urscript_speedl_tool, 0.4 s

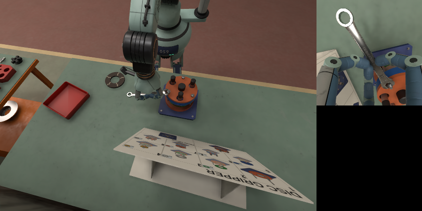R -44 506 319, 1 100 6, 82 -5 57, 7, tips 0 -8 133, 17 10 133, -7 2 132. Base. Camera 614, -2 88 48, 100 2 0

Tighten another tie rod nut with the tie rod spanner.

speedl(in_tool([0.010, -0.031, -0.005, 0.00, 0.00, 0.00]), a=5)
rq_move(255)
set_thumb([0.000, 0.000, 0.000])
set_index([0.000, 0.000, 0.000])
set_middle([0.000, 0.000, 0.000])
set_base([0.000, 0.000, 0.000])
